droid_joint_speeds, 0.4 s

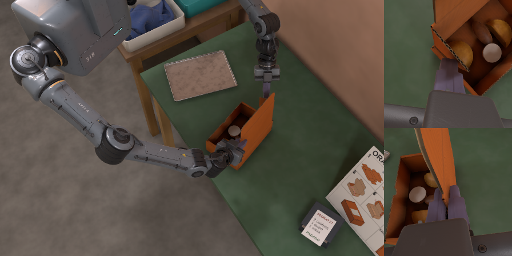R joints 68 6 -119 51 1 34 68, 560 124 190, -1 87 -50, 100 1 0, 7. L joints 55 65 -78 87 -44 4 52, 524 353 197, 30 -40 -87, -81 -59 -1, 0. Torso joints 587. Base. Camera 980 -588 1618, -36 39 -85, 80 60 -7

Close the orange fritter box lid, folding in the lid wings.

[0.05, 0.13, -0.07, 0.37, 0.12, -0.39, -0.23, 0.95, -0.26, 0.17, 0.01, 0.27, 0.50, -0.13, -0.08, 1.00, 0.000, 0.000, 0.000, 0.000]
